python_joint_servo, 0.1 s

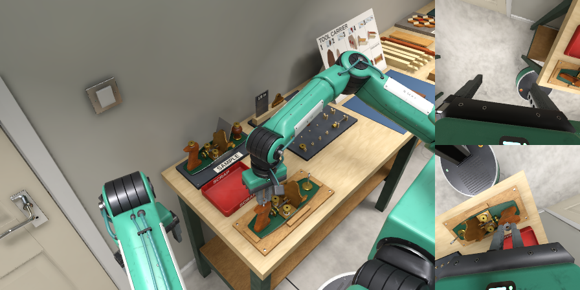R joints 114 -7 -93 87 -66 86 -68, 438 194 155, 0 0 -100, 33 94 0, 17. L joints 161 73 -138 98 110 -109 20, 463 528 259, 0 0 -100, 0 -100 0, 110. Torso joints 507. Base. Camera 90 627 894, 56 -46 -69, -69 -72 -9
right.servo_j([1.982, -0.127, -1.622, 1.510, -1.158, 1.494, -1.193])
right.gripper.move(0.017)
left.servo_j([2.816, 1.271, -2.416, 1.713, 1.923, -1.894, 0.355])
left.gripper.move(0.110)
torso.move(0.507)
base.move(0.000, 0.000, 0.000)

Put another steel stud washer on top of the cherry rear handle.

right.servo_j([1.975, -0.127, -1.627, 1.516, -1.165, 1.486, -1.191])
right.gripper.move(0.000)
